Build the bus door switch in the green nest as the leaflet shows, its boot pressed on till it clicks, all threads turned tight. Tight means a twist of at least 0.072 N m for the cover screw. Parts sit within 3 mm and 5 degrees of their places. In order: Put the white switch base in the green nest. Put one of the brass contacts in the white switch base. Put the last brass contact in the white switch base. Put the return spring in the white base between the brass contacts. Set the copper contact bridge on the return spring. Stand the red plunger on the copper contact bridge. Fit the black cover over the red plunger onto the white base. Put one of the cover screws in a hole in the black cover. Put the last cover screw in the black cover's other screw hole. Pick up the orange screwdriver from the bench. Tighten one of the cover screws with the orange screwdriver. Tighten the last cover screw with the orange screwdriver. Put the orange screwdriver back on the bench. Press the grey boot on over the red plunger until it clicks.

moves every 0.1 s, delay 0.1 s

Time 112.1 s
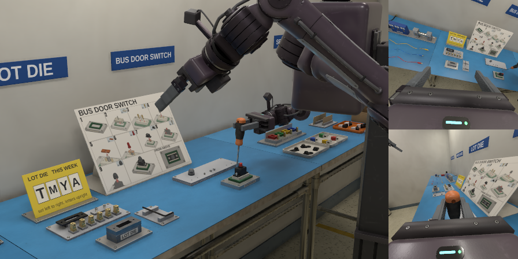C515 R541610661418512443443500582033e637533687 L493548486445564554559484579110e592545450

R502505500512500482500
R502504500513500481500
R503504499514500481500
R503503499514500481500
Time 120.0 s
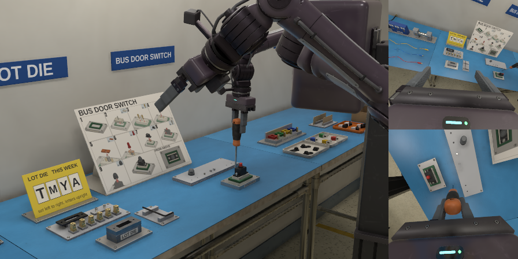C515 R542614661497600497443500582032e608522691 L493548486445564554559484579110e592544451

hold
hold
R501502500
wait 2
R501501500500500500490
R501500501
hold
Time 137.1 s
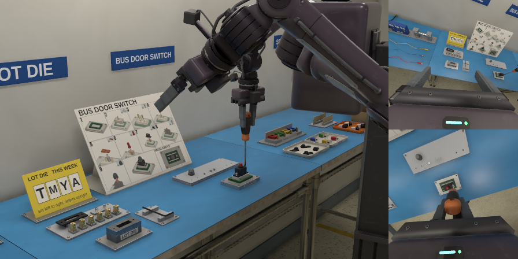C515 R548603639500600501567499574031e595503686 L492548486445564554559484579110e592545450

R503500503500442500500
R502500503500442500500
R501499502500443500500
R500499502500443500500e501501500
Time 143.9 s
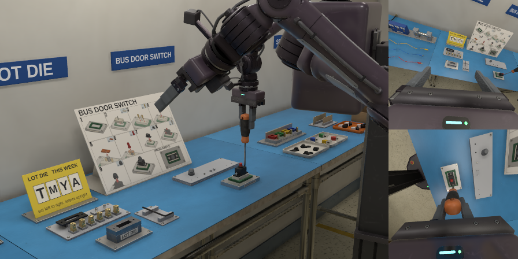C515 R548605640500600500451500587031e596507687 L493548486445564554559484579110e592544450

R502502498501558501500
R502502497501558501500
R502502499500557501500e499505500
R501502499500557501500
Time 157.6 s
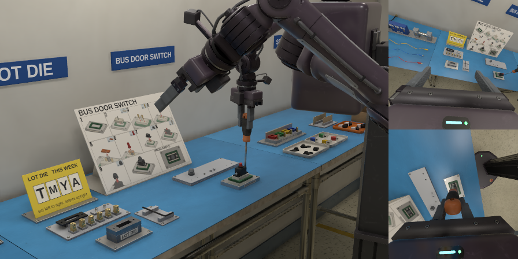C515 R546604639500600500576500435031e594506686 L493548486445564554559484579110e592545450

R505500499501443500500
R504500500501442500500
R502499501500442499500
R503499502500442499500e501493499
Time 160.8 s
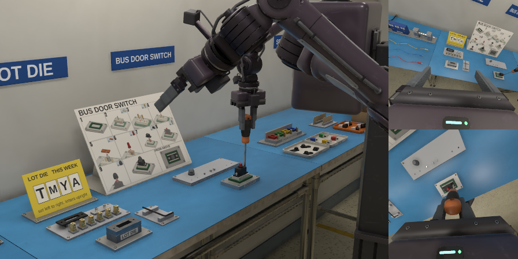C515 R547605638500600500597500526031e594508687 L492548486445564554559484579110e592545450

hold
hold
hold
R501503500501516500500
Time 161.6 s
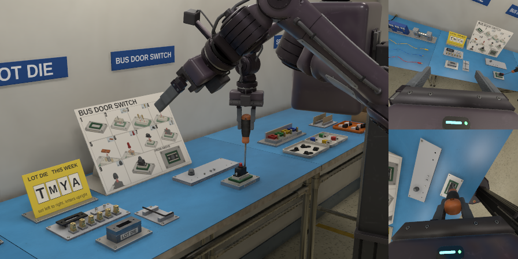C515 R546605638501600500594500467031e594510687 L492548486445564554559484579110e592544450

hold
hold
hold
R501503502500516500500
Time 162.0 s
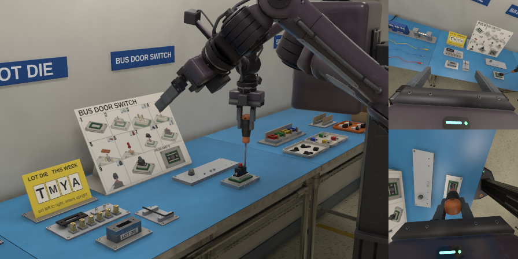C515 R546605638500600500590500456031e594510687 L493548486445564554559484579110e592544450

R501503502500530500500
R500503501501535500500
R502503501501533501500e499502500
R503503502500521501500
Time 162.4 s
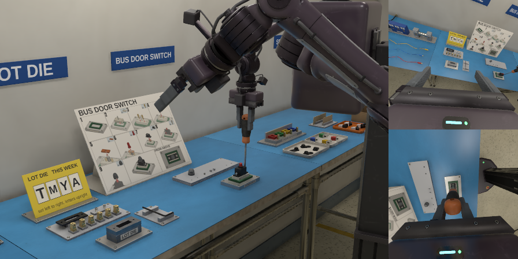C515 R545605638500600501566500424031e593511687 L493548486445564554559484579110e592545450

hold
R502503501500503500500
hold
hold
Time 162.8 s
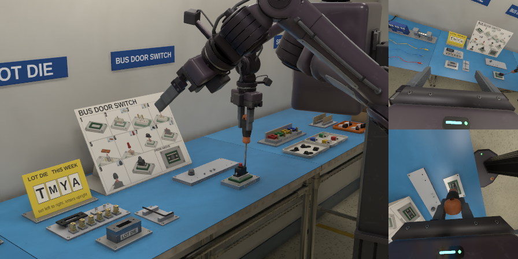C515 R546605638499600501556501417031e594511687 L493548486445564554559484579110e592545450

R501503502500520500500
R501503503500537500500
R501503502500528500500
hold
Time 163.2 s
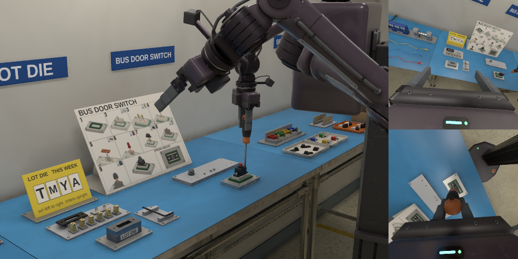C515 R545605639500600500528500404031e594513688 L493548486445564554559484579110e592545450

hold
hold
R501503502500499500500
R501503502500497500500
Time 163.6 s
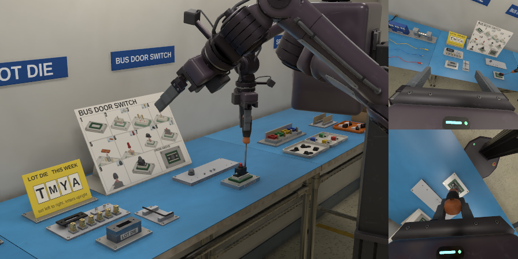C515 R545605639501600500526500403031e594513688 L493548486445564554559484579110e592545450

R503500500501497501500e499495499
R503498500e498491498
hold
R502498501
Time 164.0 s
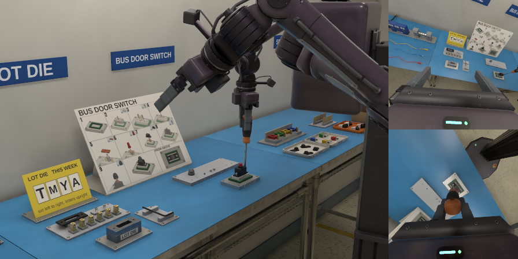C515 R545605639500600501529501404031e594511687 L492548486445564554559484579110e592544450

hold
hold
R502496501
R502492501e501489498
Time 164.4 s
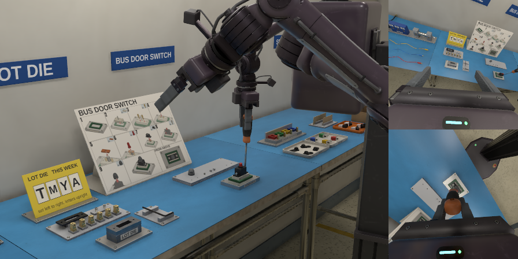C515 R546604639500600501529501404031e594510687 L493548486445564554559484579110e592544450

R501485500500497500500e501482496
R501480499500492500500e502483496
R500478497500481499500e502480497
R501478497500470500500e502477493
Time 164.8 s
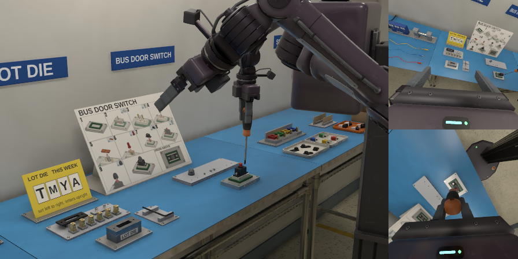C515 R545597638500600501543501409031e595502686 L493548486445564554559484579110e592544450

R500482497500462500500e503481495
R501487496500456500500e501489496
R501491496500453500500e500492497
R501494496500452500500e499493497
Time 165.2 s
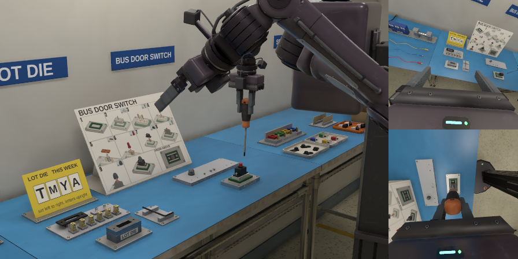C515 R545591637500600501588501453031e596496684 L493548486445564554559484579110e592545450

R500496497500451500500e498493497
R500497498500451500500e498494497
R500498498500452500500
R500500498500452500500
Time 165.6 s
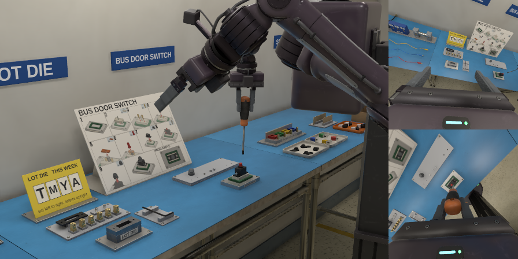C515 R545589635500600500597500525031e595494683 L493548486445564554559484579110e592544450

R500501498500451500500
R499502498500451500500
R499503499500451500500
R499503499500451500500
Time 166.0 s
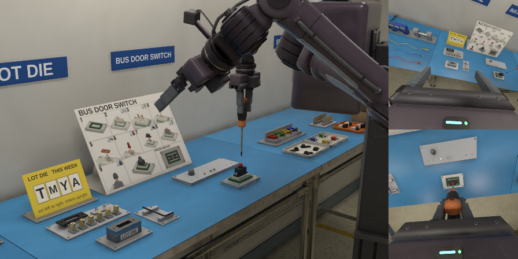C515 R544590634500600500555500584031e593493682 L493548486445564554559484579110e592544450

R498503499500451500500e495495496
R498504498500451500500
R498505499500451500500e494495496
R497506498500451500500e492495495
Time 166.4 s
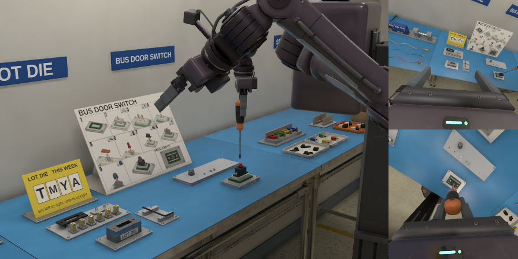C515 R542593634501600500483500599031e591491680 L493548486445564554559484579110e592545450

R498506499500452501500e494495495
R498506498500452501500e493496495
R498506498500454500500e492505499
R498507498500457500500e492509501
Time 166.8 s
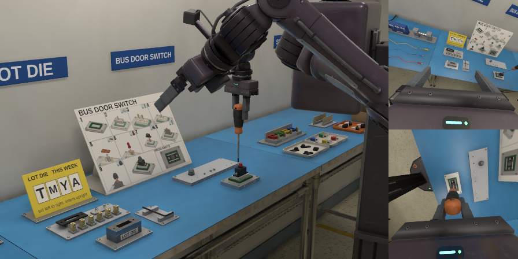C515 R540596633500600500422500563031e587491678 L493548486445564554559484579110e592544450

R497507499499463500500
R498506498500469500500
R500507499500475500500
R500507499500482500500
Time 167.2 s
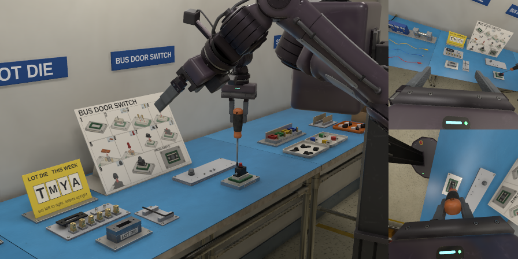C515 R539599632500600500402500519031e584492678 L492548486445564554559484579110e592544450

R500506499500490500500
R501505500
R501504501
hold
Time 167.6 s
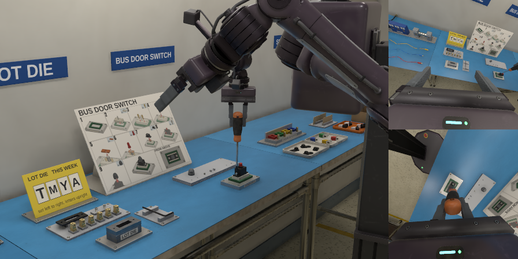C515 R538601632500600500401500510031e582493677 L492548486445564554559484579110e592544450

R502501500
R502500500
hold
hold
R501501500
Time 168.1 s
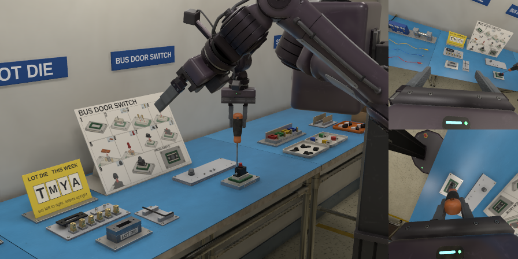C515 R539602631501600500401501510031e582493677 L493548486445564554559484579110e592544450

R503502500500500501500
R503502500
R502501500
R501501500
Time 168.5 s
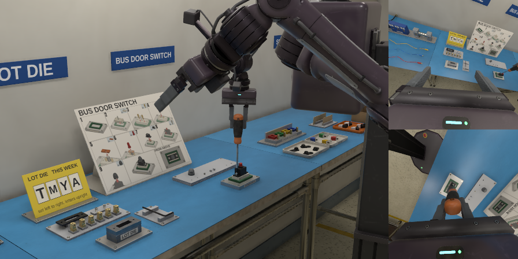C515 R539603631500600500401500510031e582494677 L493548486445564554559484579110e592544450

hold
hold
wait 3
R501500503499501500500
hold
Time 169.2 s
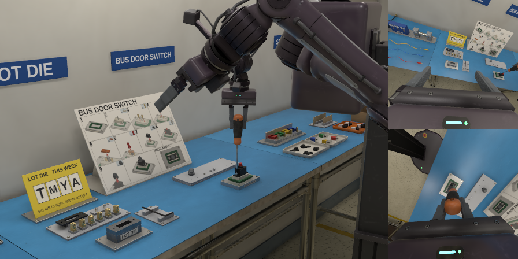C515 R539603631500600500401500511031e582494678 L493548486445564554559484579110e592544450

R501501500500500500500
R501502499
R501502500
hold
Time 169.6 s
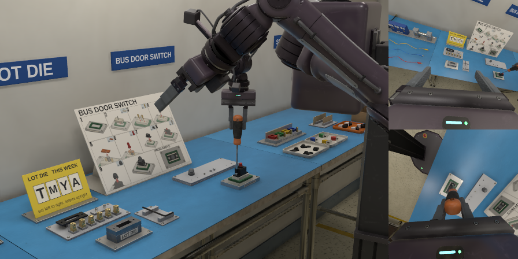C515 R538604632500600500401500511031e581495677 L493548486445564554559484579110e592544450

R502501500
hold
hold
R502501502499524500500e502503502
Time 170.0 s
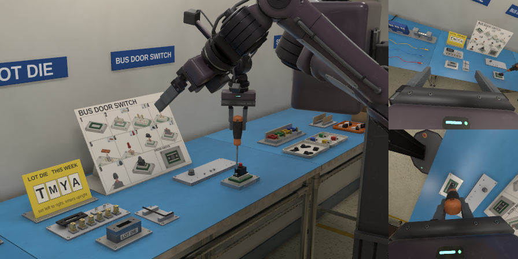C515 R539604632500600500401500511031e581495677 L493548486445564554559484579110e592544450

R504501502499548500500
R504501500500557500500
R504501500500558500500
R504500499500558500500e501508503
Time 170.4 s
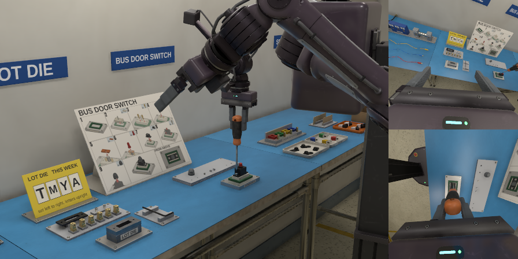C515 R539604632500600500429501571031e583499680 L493548486445564554559484579110e592545450

R503500499500557500500e500506502
R503500497501557500500
R503500498500558500500
R502500498500558500500
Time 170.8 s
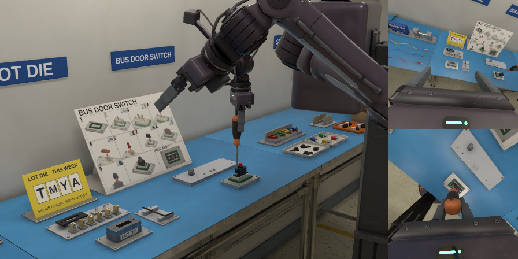C515 R540604630500600500509500600031e583502681 L493548486445564554559484579110e592544450

R502500498500557500500e498506501
R501500498500557500500
R499500498500558499500
R499500500499558499500e497507500
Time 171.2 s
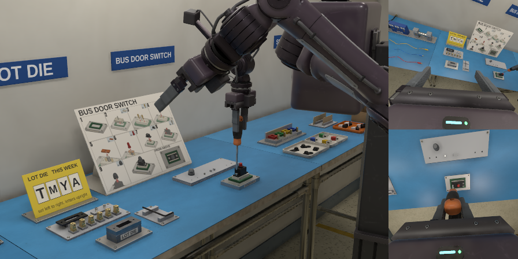C515 R540604629499600500582501558031e582506682 L493548486445564554559484579110e592545450

R501500500499557500500
R500500499500557500500
R499500500500557499500e496503499
R499500502499557499500e497494496
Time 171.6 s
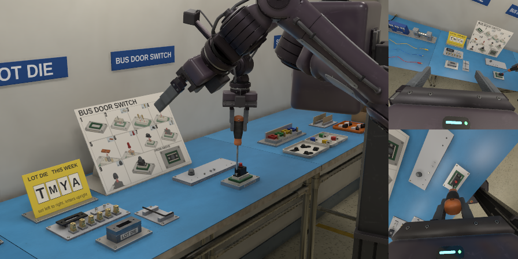C515 R539604629499600500597501475031e582508682 L493548486445564554559484579110e592545450

R499500502499558499500
R501500501500558500500
R501500502500557500500e499503500
R501500503499557500500e499493497
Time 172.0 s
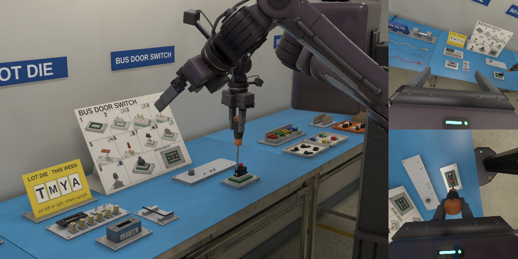C515 R538605630499600500543500410031e582509682 L492548486445564554559484579110e592545450

R500500504499554499500
R501500501500533500500
R501500501500511500500
hold
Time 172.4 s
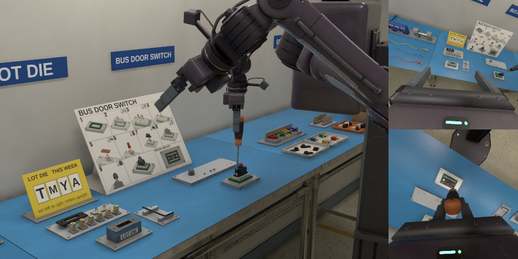C515 R538605630500600500482500402031e582508682 L493548486445564554559484579110e592545450

R501500500500500500500
hold
hold
R502496500
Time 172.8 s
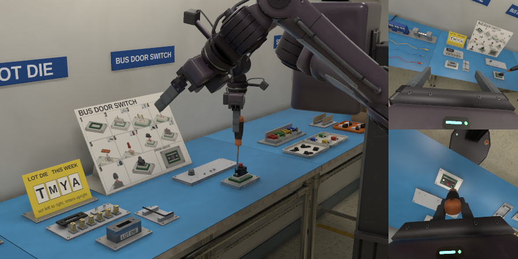C515 R537605630500600500482500402031e582508682 L493548486445564554559484579110e592545450

R501493500500496500500
R502494499500476500500e501493500
R503498498500454500500e499491498
R503499498500445500500
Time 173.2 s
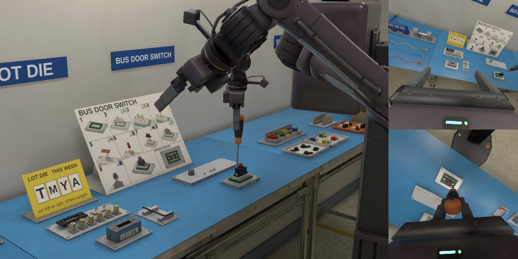C515 R538603630500600500507500400031e582506682 L493548486445564554559484579110e592545450

R502499499500443500500e499492498
R503499499500442500500
R503499500500442500500e500491498
R504500500500443500500
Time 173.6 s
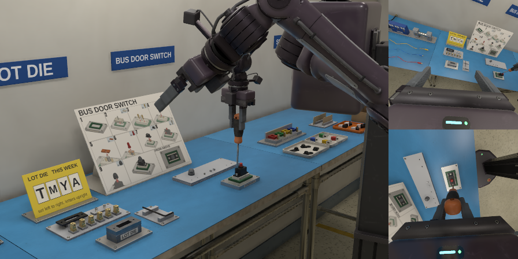C515 R538603629500600500581500441031e582502680 L492548486445564554559484579110e592545450

R505499500500443501500e501490497
R506499501500442501500e502490497
R503499502500442500500e501490497
R503499502500443500500
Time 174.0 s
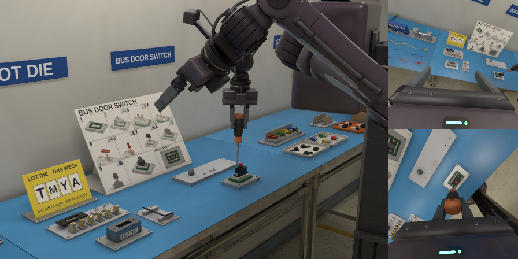C515 R540603629500600500597500525031e582498679 L493548486445564554559484579110e592545450

R502499503500443500500
R503500503500442501500e501490496
R504500503500442501500
R501499503500442500500
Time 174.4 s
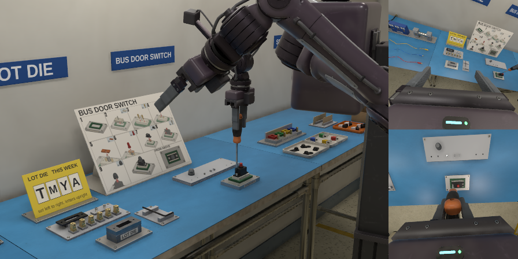C515 R540603630500600500544500590031e583494678 L492548486445564554559484579110e592545450

R501499503500442500500e500501500
R500499503500442500500
R501500503500442501500
R500499502500442501500e501503501
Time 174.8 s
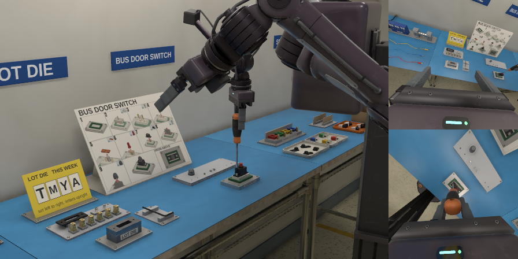C515 R540603631500600500458500591031e583493678 L493548486445564554559484579110e592544450

R498499501500443500500
R499499501500443500500e498501499
R498500501500446500500e498504501
R500503501500466500500
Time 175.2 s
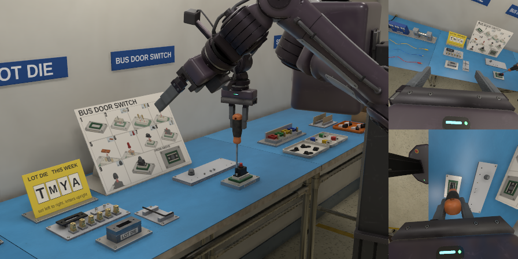C515 R539603632500600500404500527031e583495678 L493548486445564554559484579110e592545450

R502506501500492500500
R504505500500523501500
R504502500500547500500
R504500499500556500500
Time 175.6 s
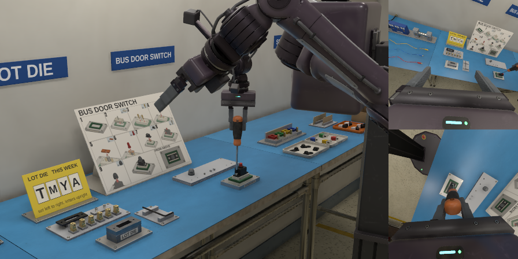C515 R539605632500600500405500533031e582498679 L492548486445564554559484579110e592545450

R504500499500558500500e502508505
R503500499500558500500e501508504
R503500498500558500500
R503500498500559500500e500508503
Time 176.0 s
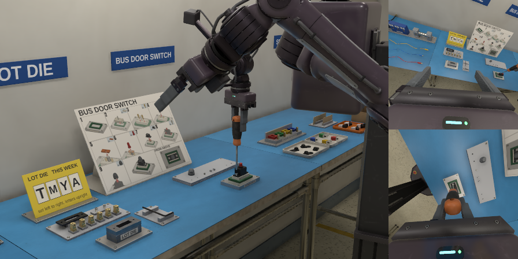C515 R540605631500600500465500594031e583502681 L493548486445564554559484579110e592545450

R502500498500558500500
R502500498500558500500e498503500
R501500498500558500500e497501499
R501500499500558500500
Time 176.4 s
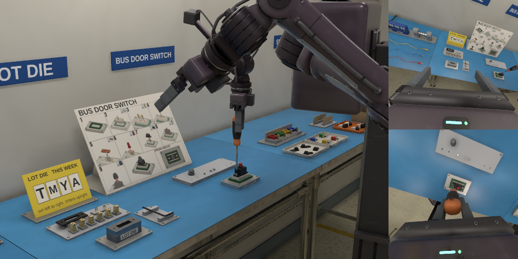C515 R540605630500600500550500587031e583504682 L493548486445564554559484579110e592545450

R501500499500558500500e498507501
R501500499500558500500
R499500501499558499500
R499500501499559499500e497505499
